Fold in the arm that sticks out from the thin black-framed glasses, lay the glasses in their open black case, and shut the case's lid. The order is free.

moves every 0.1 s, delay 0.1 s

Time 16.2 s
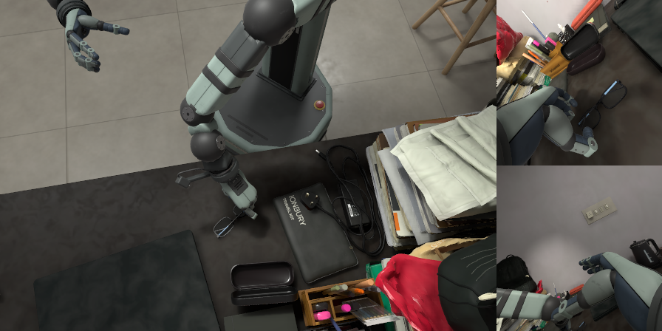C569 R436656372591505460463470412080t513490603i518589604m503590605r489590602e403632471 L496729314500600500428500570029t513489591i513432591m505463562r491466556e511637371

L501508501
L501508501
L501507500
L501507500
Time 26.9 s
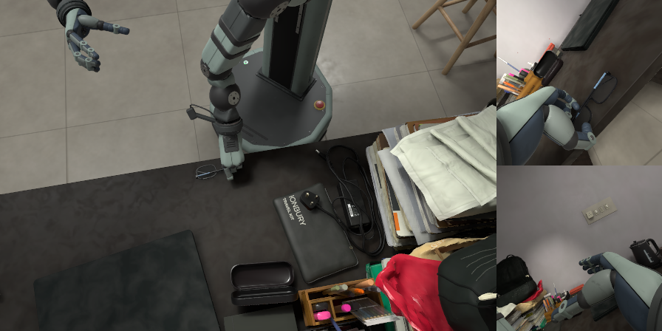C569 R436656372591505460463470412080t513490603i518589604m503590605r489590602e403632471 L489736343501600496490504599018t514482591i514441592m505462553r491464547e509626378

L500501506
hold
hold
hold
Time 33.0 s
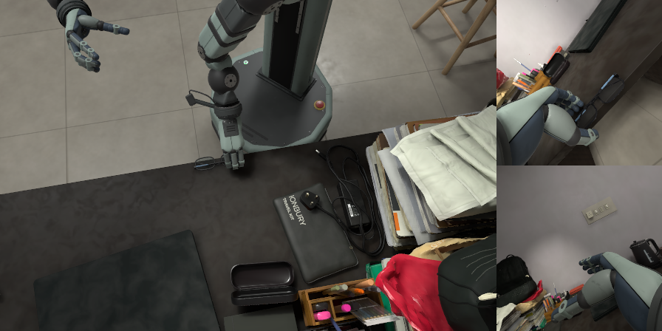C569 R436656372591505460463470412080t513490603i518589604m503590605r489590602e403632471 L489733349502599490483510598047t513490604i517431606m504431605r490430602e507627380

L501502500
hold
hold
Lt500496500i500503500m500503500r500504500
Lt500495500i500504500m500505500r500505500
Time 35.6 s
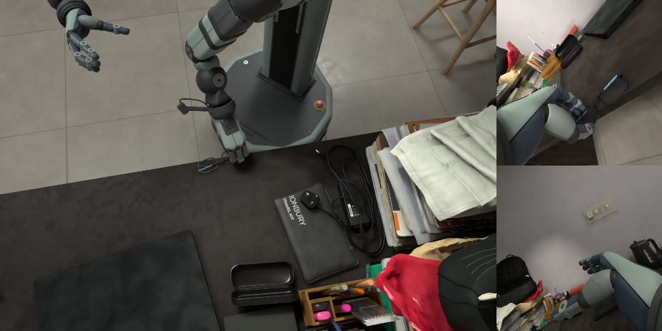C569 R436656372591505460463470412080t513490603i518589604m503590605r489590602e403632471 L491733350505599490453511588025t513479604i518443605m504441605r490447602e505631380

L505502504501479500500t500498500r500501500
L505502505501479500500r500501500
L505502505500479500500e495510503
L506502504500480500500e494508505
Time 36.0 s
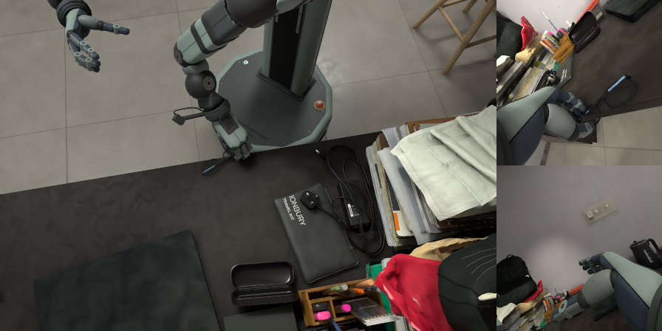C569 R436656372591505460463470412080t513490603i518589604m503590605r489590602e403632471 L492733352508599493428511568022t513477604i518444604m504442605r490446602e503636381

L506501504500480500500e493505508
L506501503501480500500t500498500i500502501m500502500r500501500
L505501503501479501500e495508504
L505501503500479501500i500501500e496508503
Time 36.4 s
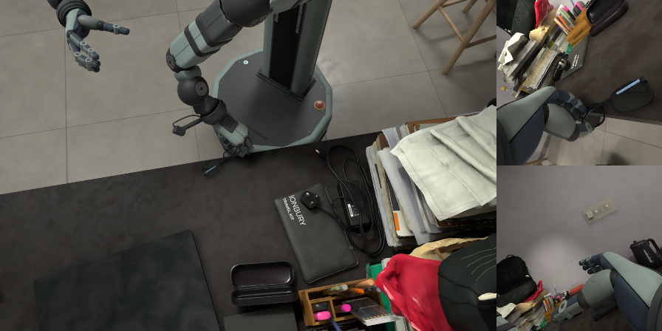C569 R436656372591505460463470412080t513490603i518589604m503590605r489590602e403632471 L494733353509599495411511545022t512479604i518446605m504442605r490447602e501638383

L505501503500480500500e496511502
L506501502500480500500t500496500i500501500m500502500r500501500e496510502
L506500501500480500500t500497499
L505499501500481500500m500502500
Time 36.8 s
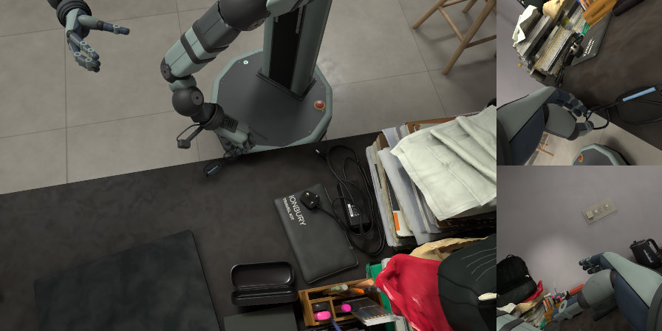C569 R436656372591505460463471412080t513490603i518589604m503590605r489590602e403632471 L495733354510599498403511521017t513475604i518447605m504444605r490447602e500640383

L505499501500484500500t500498500i500502500m500502500e499505501
L504499501500488500500r500501500
L503499501500494500500t501498500
Lt501497500i500502500m500502500
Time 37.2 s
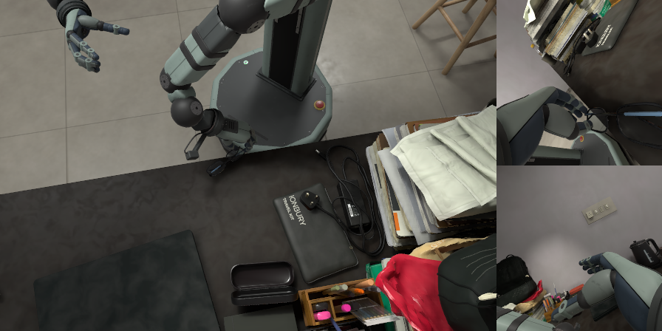C569 R436656372591505460463470412080t513490603i518589604m503590605r489590602e403632471 L497733354511599500401511497013t512474604i518449605m504446605r490448602e500642383

Lt501497499
Li500503499
Lt501497499m500502499
hold
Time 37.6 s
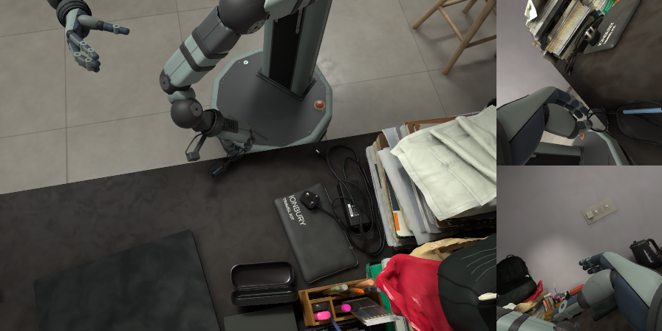C569 R436656372591505460463470412080t513490603i518589604m503590605r489590602e403632471 L497733354511599500401511497011t512473604i518450605m504448605r490449602e500642383

Lm500501500
L503500501
hold
hold
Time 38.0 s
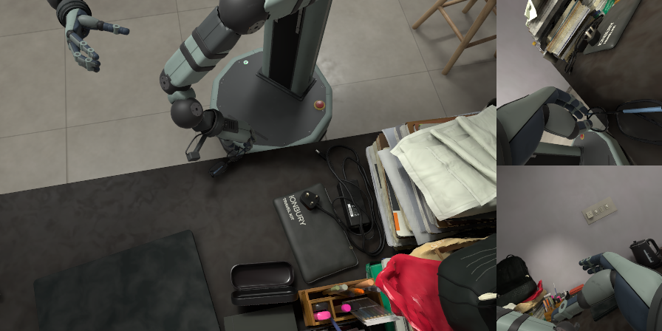C569 R436656372591505460463470412080t513490603i518589604m503590605r489590602e403632471 L497733354511599500401511497011t512473604i518450605m504449605r490449602e500642383

hold
L501499500
L501498500
L502497499
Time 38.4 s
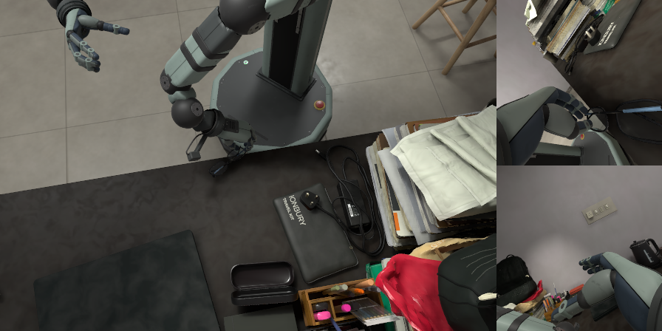C569 R436656372591505460463470412080t513490603i518589604m503590605r489590602e403632471 L497733354511599500401511497010t512473604i518450605m504449605r490449602e500642383

L502496499r500501500
hold
L502497500
hold
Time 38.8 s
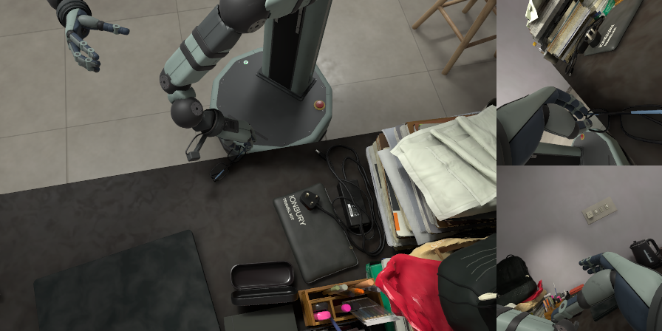C569 R436656372591505460463470412080t513490603i518589604m503590605r489590602e403632471 L497732354511599500401511497009t513472604i518451605m504449605r490449602e501641383

hold
hold
Lt500501500i500499500m500498500r500499500
L502498501t500508501i500492501m500492500r500492501
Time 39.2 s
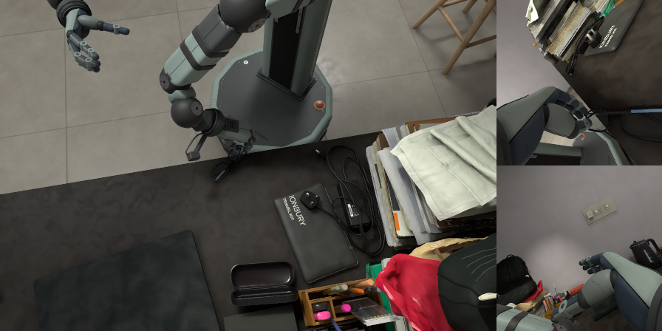C569 R436656372591505460463470412080t513490603i518589604m503590605r489590602e403632471 L497731354511599500401511497008t513471603i518451604m504449605r490450602e501641383

L502495501t500515501i500484501m500487500r500488500
L501491500t500517501i500483501m500486501r500485500
L498489497500505501500t500512500m500489500r500489499
L496488494500510501500m500494500
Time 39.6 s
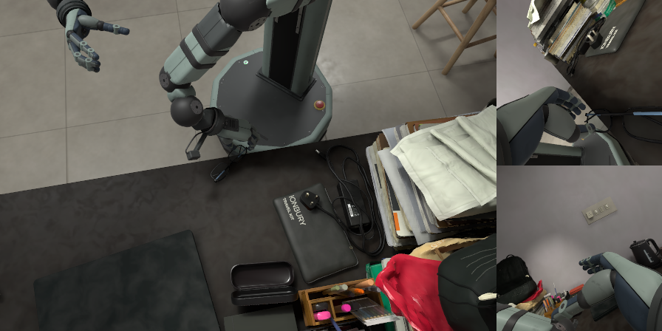C569 R436656372591505460463470412080t513490603i518589604m503590605r489590602e403632471 L497729353511599500401511498038t513486605i518435606m504436605r490436603e501638383

L493491492501515502500r500497500
L491494489501517502500
L491497488501518502500
L491498488500519502500
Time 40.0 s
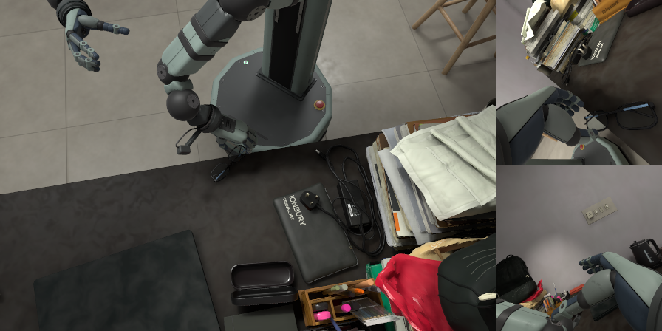C569 R436656372591505460463470412080t513490603i518589604m503590605r489590602e403632471 L493726349508600499402508519045t513490604i518432606m504432605r490431602e500635386

L491500489500519502500
L490500489501519502500e502499498
L491500488501519502500e504501493
L491500488501519502500e505501492
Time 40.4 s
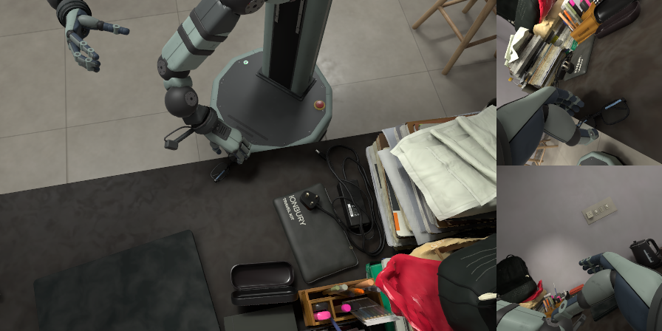C569 R436656372591505460463470412080t513490603i518589604m503590605r489590602e403632471 L489726345506600499409506542045t513490604i518432606m504432605r490431602e500633386

L491500488500518502500
L491499489500517502500
L494499492500514502500e504499494
L496500494501510501500e505501493
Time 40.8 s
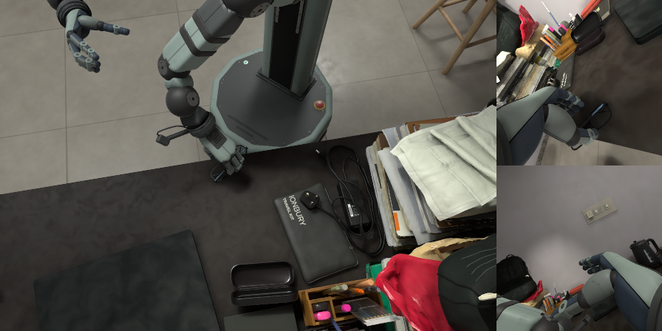C569 R436656372591505460463470412080t513490603i518589604m503590605r489590602e403632471 L484726340503600498425503566045t513490604i518432606m504432605r490431602e503632383

L498500496501506501500e503502495
L499500498500504501500
hold
L501499500
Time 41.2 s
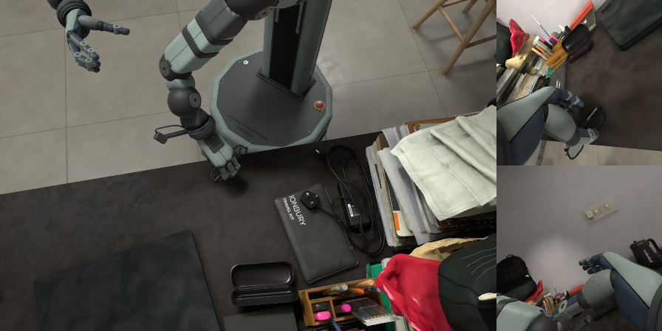C569 R436656372591505460463471412080t513490603i518589604m503590605r489590602e403632471 L483726338501600499431502572045t513490604i518432606m504432605r490431602e504631382

hold
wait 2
Lt500502500i499496500m500504499r500501500
Lt500508501i498490501m500515491r500513496
Lt500516500i496483499m501526476r501529481
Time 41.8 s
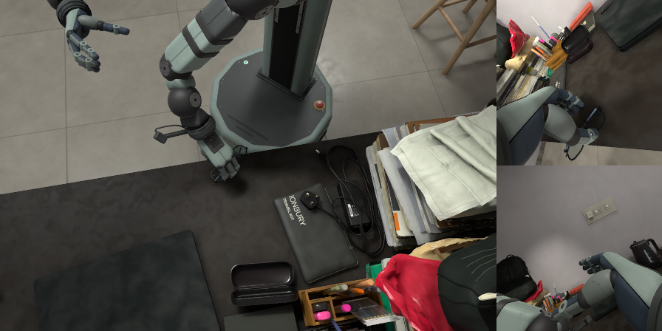C569 R436656372591505460463470412080t513490603i518589604m503590605r489590602e403632471 L483726338501600499431502572046t513491604i517430606m504434604r490432602e504631382

Lt500518499i496484498m501525465r502531465
Lt500513498i497489497m503515471r501519462
Lm501505485r501507473
Lm500501493
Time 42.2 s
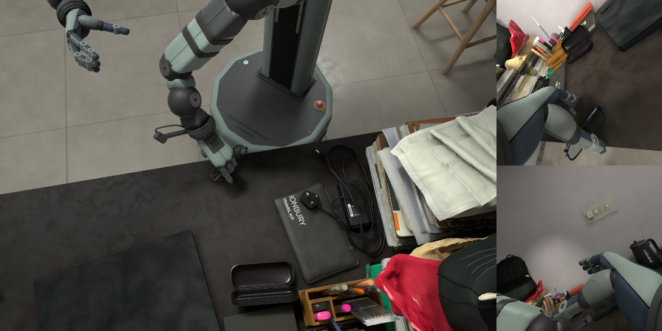C569 R436656372591505460463470412080t513490603i518589604m503590605r489590602e403632471 L483726338501600499431502572059t513509604i513412604m505462569r491465564e504631382

Lm500501495r500501495
Lr500500498
hold
hold
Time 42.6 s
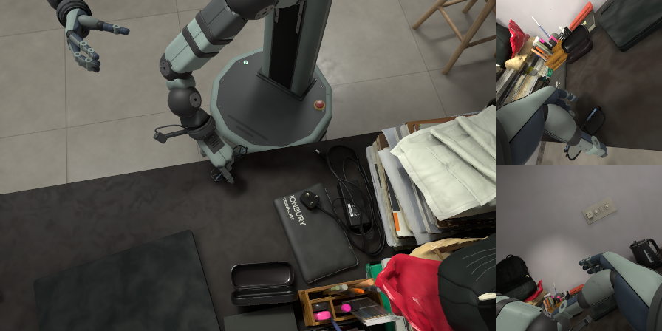C569 R436656372591505460463470412080t513490603i518589604m503590605r489590602e403632471 L483726338501600499431502572060t513510603i513411603m505464562r491466556e504631382

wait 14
L504502501500498500500t500492501i499509500
L505504502499496500500t500489498i499513495
L504505502499496499500t500487493i500514491
L502506501t500489488i501511488
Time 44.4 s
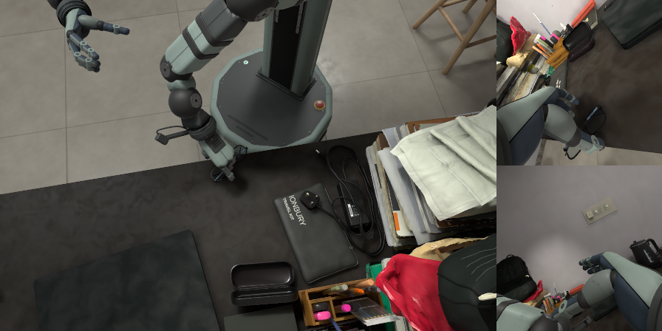C569 R436656372591505460463470412080t513490603i518589604m503590605r489590602e403632471 L484728338502600498428503569042t513499602i512425599m505464562r491466556e503633382

L501507500t500490489i500504494
L502508500t500496493i500504496
L502508501t500496497i500503499
L501507500t500499500i500501499
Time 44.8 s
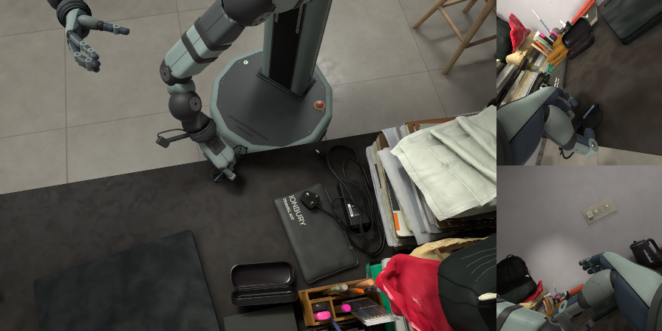C569 R436656372591505460463470412080t513490603i518589604m503590605r489590602e403632471 L484731338502600498428503569031t513491591i513431592m505464562r491466556e503635382

L501508500t500496500i501504499m500500498r500500498
L501508501t500499500i500501500m499500500r501500500
L501507501t500499499m500500501
L501505500m500500501r500500501
